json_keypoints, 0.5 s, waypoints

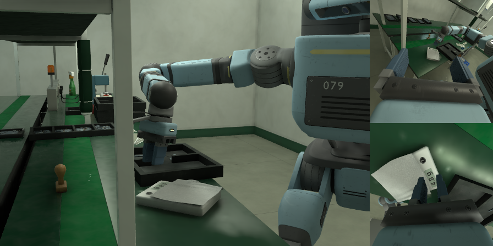R 467 -472 110, 17 -8 -98, -17 -98 5, 23. L 577 84 372, 3 -100 -7, -99 -4 15, 94. Camera 1306 73 391, -87 -46 -18, -47 88 0
{"right": {"points": [445.8, -463.0, 228.1, 470.4, -450.7, 109.3, 462.9, -493.5, 111.3]}, "left": {"points": [573.4, 203.9, 380.8, 520.9, 81.9, 381.1, 633.5, 86.6, 363.9]}}

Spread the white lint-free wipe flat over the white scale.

{"right": {"points": [423.2, -382.3, 202.2, 423.9, -361.3, 82.1, 426.1, -404.8, 82.4]}, "left": {"points": [573.5, 203.8, 380.6, 521.0, 81.8, 380.8, 633.6, 86.5, 363.7]}}
